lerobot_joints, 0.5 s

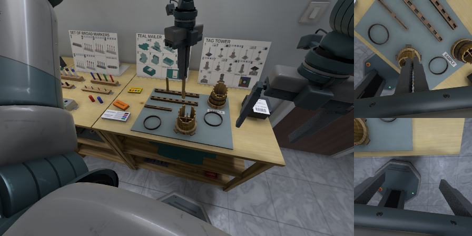R joints 108 35 -75 130 -62 99 -81, 399 -130 245, 0 0 -100, 0 -100 0, 128. L joints 130 35 -113 104 121 -84 125, 554 176 264, 0 0 -100, 90 -45 0, 4. Torso joints 599. Base. Camera 127 29 521, 60 24 -76, 37 -93 0
{"right_j1.pos": 108.3, "right_j2.pos": 35.2, "right_j3.pos": -75.3, "right_j4.pos": 129.9, "right_j5.pos": -62.1, "right_j6.pos": 99.0, "right_j7.pos": -81.1, "right_grip.pos": 100, "left_j1.pos": 129.7, "left_j2.pos": 34.6, "left_j3.pos": -112.9, "left_j4.pos": 104.3, "left_j5.pos": 120.9, "left_j6.pos": -84.2, "left_j7.pos": 125.1, "left_grip.pos": 4, "t1.pos": 599.1, "forward.pos": 0.0, "left.pos": 0.0, "turn_left.pos": 0.0}

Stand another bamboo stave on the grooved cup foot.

{"right_j1.pos": 108.3, "right_j2.pos": 35.2, "right_j3.pos": -75.4, "right_j4.pos": 129.9, "right_j5.pos": -62.2, "right_j6.pos": 98.9, "right_j7.pos": -81.1, "right_grip.pos": 100, "left_j1.pos": 130.5, "left_j2.pos": 30.3, "left_j3.pos": -117.2, "left_j4.pos": 107.9, "left_j5.pos": 122.0, "left_j6.pos": -76.3, "left_j7.pos": 154.0, "left_grip.pos": 0, "t1.pos": 599.2, "forward.pos": -0.1, "left.pos": 0.0, "turn_left.pos": 0.0}
